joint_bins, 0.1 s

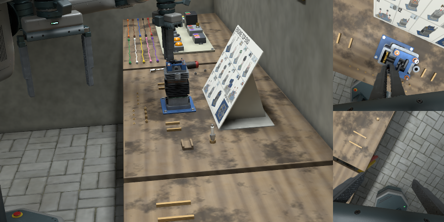R joints 117 35 -107 51 -72 103 -125, 732 -404 348, 0 0 -100, -64 -77 0, 128. L joints 94 55 -82 93 -87 101 -81, 624 395 193, 0 0 -100, 88 -48 0, 9. Torso joints 650. Base. Camera 1492 -1370 734, -42 83 -36, 90 43 -6

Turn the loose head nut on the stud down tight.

128 128 128 127 128 128 128 255 128 128 128 128 128 128 128 48 128 128 128 128
